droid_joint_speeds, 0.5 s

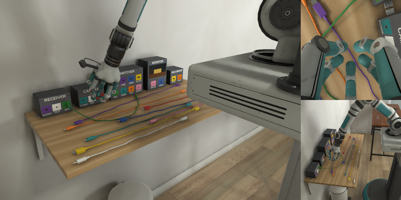R joints -16 42 108 57 12 34, 625 209 1005, 32 28 -91, 34 -93 -16, 26, tips 0 -21 146, 20 -6 147, 12 17 147, -12 17 146, -20 -6 146. Torso joints 862. Base. Camera -161 588 1336, 71 -59 -38, -63 -77 1

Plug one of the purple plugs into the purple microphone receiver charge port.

[0.13, 0.18, -0.27, -0.05, 0.57, -0.71, 0.84, 0.000, 0.000, 0.000, 0.000, 0.000, 0.000, 0.000, 0.000, 0.000, 0.000, 0.000, 0.000, 0.000, 0.000, 0.000, 0.000, 0.000, 0.000, 0.000]
